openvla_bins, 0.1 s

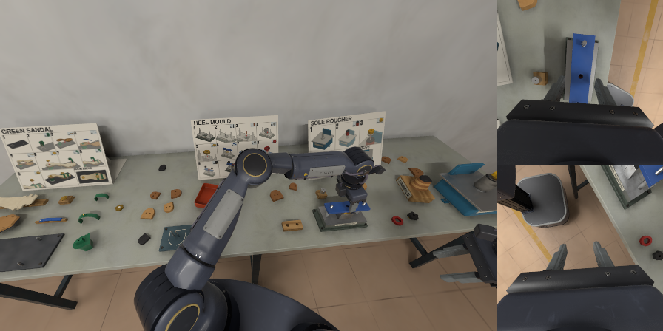R 526 270 482, -32 57 76, 37 -66 65, 52. L 377 137 681, 27 66 70, 10 70 -71, 58. Base. Camera 710, 0 -71 -71

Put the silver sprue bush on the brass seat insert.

120 118 138 128 138 139 97 111 124 129 128 127 125 134 128 128 128
